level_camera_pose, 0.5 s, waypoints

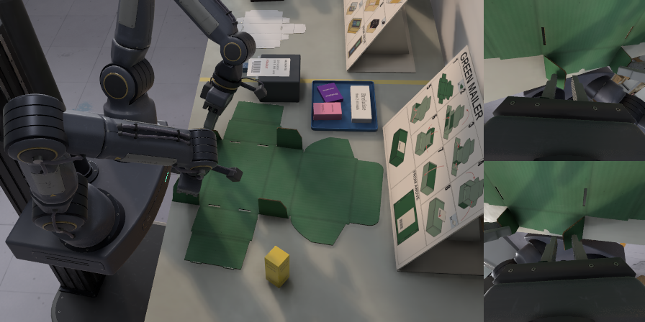R -185 977 824, -24 88 42, -21 37 -90, 28. L -147 978 986, -40 88 -27, -21 -37 -90, 28. Base. Camera 1039, -5 74 67, 100 6 0
R454744456476588542479537410028 L463744496460588473479463410028 B500500500

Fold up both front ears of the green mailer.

R456751464488591540479537410028 L462752489471591469479462410028
